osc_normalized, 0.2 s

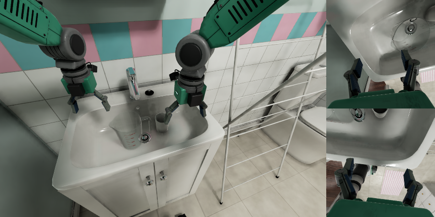R 398 -168 231, 0 0 -100, 0 -100 0, 111. L 523 136 232, 1 4 -100, -11 -99 -4, 92. Base. Head -15 41. Camera 124 -21 543, 72 -19 -66, -25 -97 0

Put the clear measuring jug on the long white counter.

[0.214, -0.052, -0.061, 0.000, 0.000, 0.000, -0.91, -0.061, -0.214, -0.083, 0.072, -0.024, -0.194, -0.38, 0.000, 0.000, 0.000, 0.000, 0.000]
